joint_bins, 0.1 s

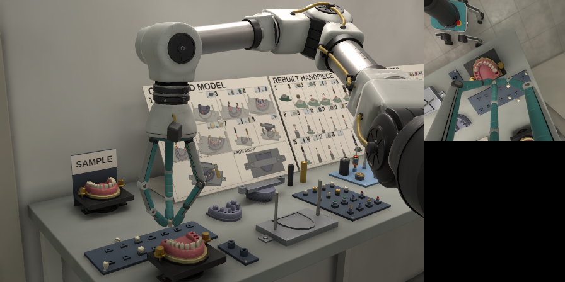R joints 11 112 4 117 -68 82 -128, 413 -363 90, 2 3 -100, 91 -42 1, 4, tips 0 -11 199, 8 6 199, -4 3 199. Torso joints 214. Base. Camera 390 366 417, -6 -97 -25, -100 6 1

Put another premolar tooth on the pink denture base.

145 127 113 135 127 129 124 0 128 128 128 128 128 128 128 128 128 128 128 128 128
